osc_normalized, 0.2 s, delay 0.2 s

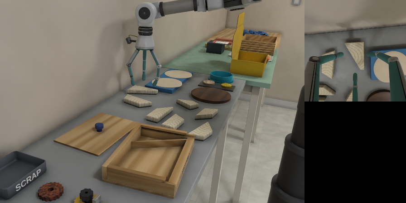R 652 -284 58, -1 1 -100, -55 -84 -1, 88, tips 0 -51 200, 44 25 200, -44 25 200. Base. Camera 97 818 463, 39 -84 -37, -90 -43 4

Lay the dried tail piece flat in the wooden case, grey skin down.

[-0.002, -0.002, -0.017, -0.004, 0.005, 0.002, 0.00, 0.000, 0.000, 0.000, 0.000, 0.000, 0.000, 0.000, 0.000, 0.000, 0.000, 0.000, 0.000]
